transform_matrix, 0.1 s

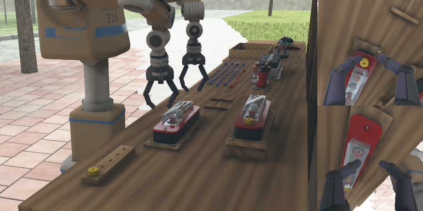R 300 -164 123, 0 18 -98, -98 -20 -4, 38, tips 0 -28 146, 0 28 147. L 378 104 121, 0 1 -100, 96 27 0, 34, tips 0 26 146, 0 -25 147. Base. Camera 546 -1359 476, -20 94 -28, 98 21 0
right matrix: 0.203 -0.979 -0.002 0.300 -0.962 -0.200 0.185 -0.164 -0.181 -0.036 -0.983 0.123; gripper: 0.038; thumb: 0.000 -0.028 0.146; index: 0.000 0.028 0.147
left matrix: -0.271 0.963 0.003 0.378 0.963 0.271 0.006 0.104 0.005 0.005 -1.000 0.121; gripper: 0.034; thumb: 0.000 0.026 0.146; index: 0.000 -0.025 0.147
base: 0.000 0.000 0.000

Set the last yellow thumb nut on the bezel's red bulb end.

right matrix: 0.287 -0.958 -0.010 0.283 -0.946 -0.285 0.152 -0.217 -0.148 -0.034 -0.988 0.123; thumb: 0.000 -0.027 0.146; index: 0.000 0.027 0.147
left matrix: -0.410 0.912 0.004 0.372 0.912 0.410 -0.001 0.069 -0.003 0.003 -1.000 0.119; gripper: 0.035; thumb: 0.000 0.026 0.145
